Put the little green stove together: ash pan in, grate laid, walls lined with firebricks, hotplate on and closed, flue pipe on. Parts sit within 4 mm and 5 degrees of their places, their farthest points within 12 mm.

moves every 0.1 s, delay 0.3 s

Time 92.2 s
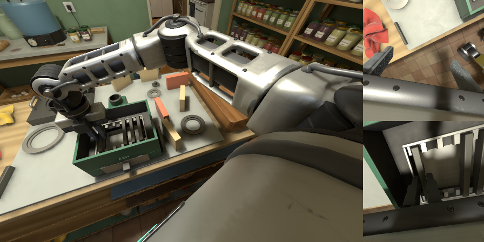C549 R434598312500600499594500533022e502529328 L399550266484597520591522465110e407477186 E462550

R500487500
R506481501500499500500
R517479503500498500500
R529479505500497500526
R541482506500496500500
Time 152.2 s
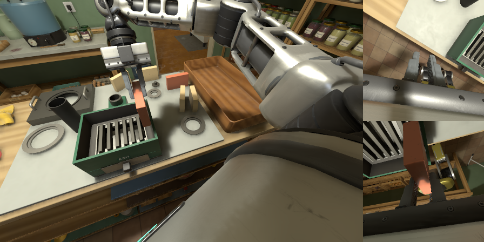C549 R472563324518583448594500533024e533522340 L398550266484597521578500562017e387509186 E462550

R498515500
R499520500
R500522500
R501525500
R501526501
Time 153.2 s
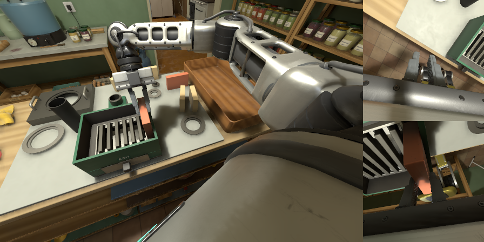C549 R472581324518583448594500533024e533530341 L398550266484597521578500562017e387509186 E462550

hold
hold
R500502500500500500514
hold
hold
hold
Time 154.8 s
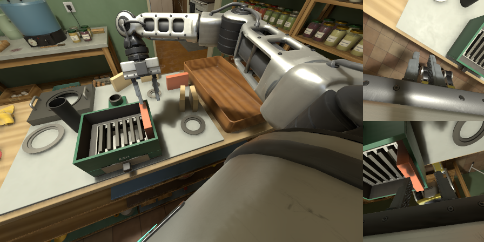C549 R476577335517587454595499531046e536527341 L398550266484597521578500562017e387509186 E462550

R542503538515505503500e543495493
R542505538514505503500
R541507537514505504500
R539514535513505504500
R534520531512504503500
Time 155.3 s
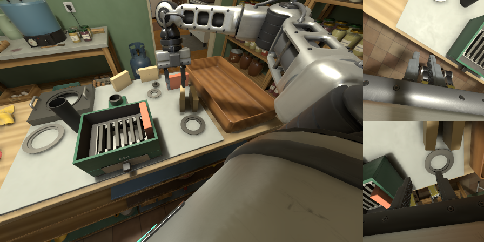C549 R500578358507598480598497520046e560525340 L398550266484597521578500562017e387509186 E462550

R523522521508503502500
R511520510504502501500
R504512503
R501504501501500500500
hold
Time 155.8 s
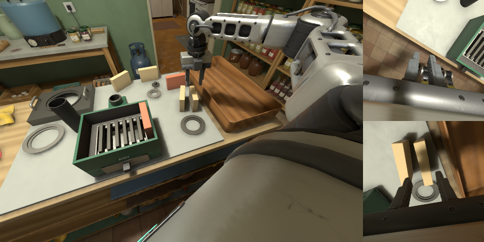C549 R516586372500600498599500513046e577528334 L398550266484597521578500562017e387509186 E462550

hold
R500509500
R499517501
R499523501
R500523500
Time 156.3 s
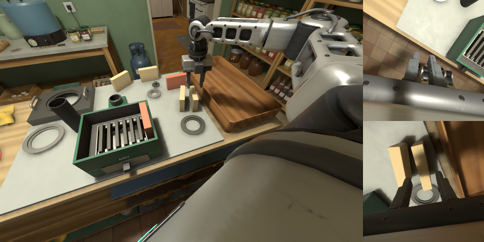C549 R518589373500600500599500513046e578529334 L398550266484597521578500562017e387509186 E462550

R500520500
R500515500
R500508500
hold
hold
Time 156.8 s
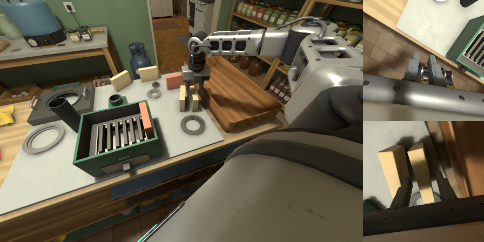C549 R517600373500600500599500513046e576532334 L398550266484597521578500562017e387509186 E462550

R500500500500500500460
R500500500500500500460
R500500500500500500462
hold
hold
hold
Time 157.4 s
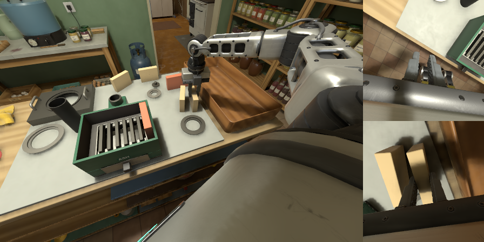C549 R517602373500600500599500513023e576532334 L398550266484597521578500562017e387509186 E462550

R500489500
R500476500
R498459498500499500500e503486499 Le500500499
R496448494500496500500
R491445489500492500500
R487448483500487500500
R482457476500482500500
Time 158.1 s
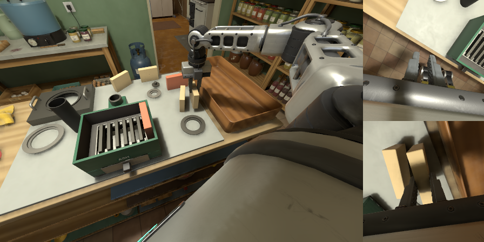C549 R517593373501600500599499513023e577530334 L398550266484597521578500562017e387509186 E462550

R479466470500479500500
R478477468500477500500
R477485468500476500500
R478492469499477500500e488493504
R478495469499477501500e486492504
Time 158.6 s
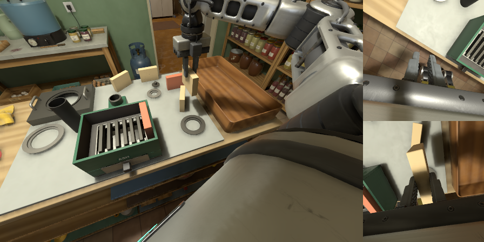C549 R511570364500600500594500535024e575523334 L398550266484597521578500562017e387509186 E462550

R478496469500477501500
R478496468500477500500
R477496468500477500500
R477496468500477500500
R478495468500477500500
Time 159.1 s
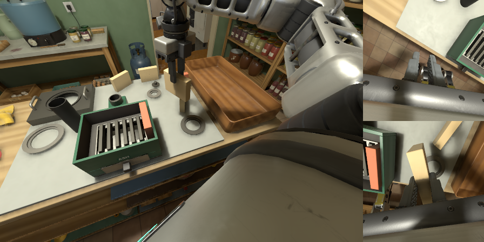C549 R499564347500600500570500571024e569520337 L398550266484597521578500562017e387509186 E462550

R478495469500477500500
R478496469500477500500e475493503
R478497468500477500500e471491501
R478496468500477500500
R478497469499477500500
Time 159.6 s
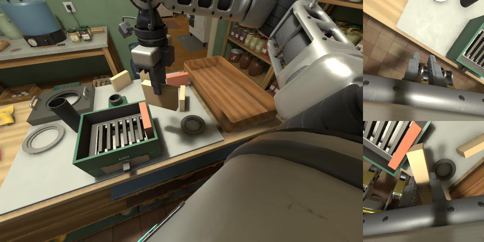C549 R486562329500600500530500596024e556517339 L398550266484597521578500562017e387509186 E462550

R478499469499477500500
R478502470500478501500
R482506475500482501500
R488509483500488500500
R494507492500494500500
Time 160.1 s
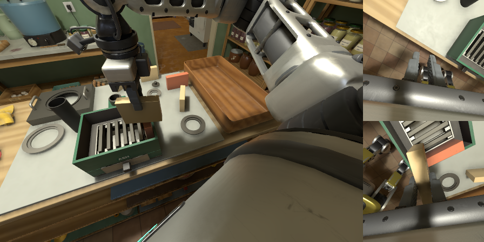C549 R474561312501600500486500599024e540514340 L398550266484597521578500562017e387509186 E462550

R498502497
hold
hold
R501506500500500500500
R501515500e501504501
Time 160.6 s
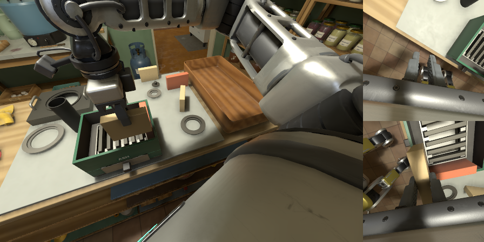C549 R468564304500600500467500594024e531516339 L398550266484597521578500562017e387509186 E462550

R501521500
R500523500
R501525500
R501525500
R501523500
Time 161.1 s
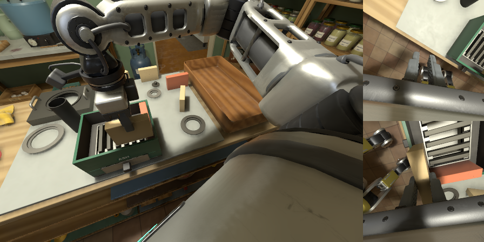C549 R468571304500600500467500594024e531518339 L398550266484597521578500562017e387509186 E462550

R500520500
R500515500
R500511499
R500506500
hold
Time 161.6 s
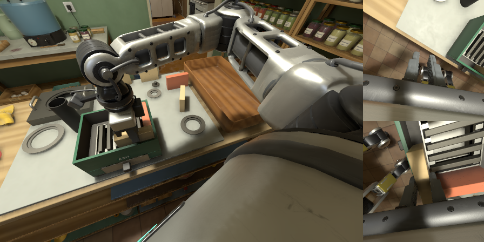C549 R469583304500600500467500594024e531525340 L398550266484597521578500562017e387509186 E462550

R501500500
hold
R501501500500499500514
hold
R500501500500500500500
hold
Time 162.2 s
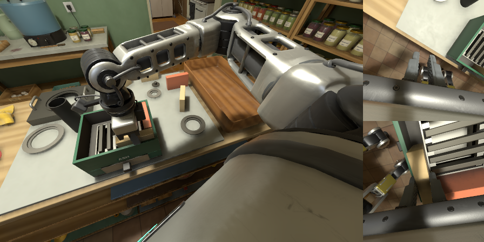C549 R469587304500600500467500594024e531527340 L398550266484597521578500562017e387509186 E462550

R500498500
R500490500
R500481501
R502477504500503500500
R504478509500508500508
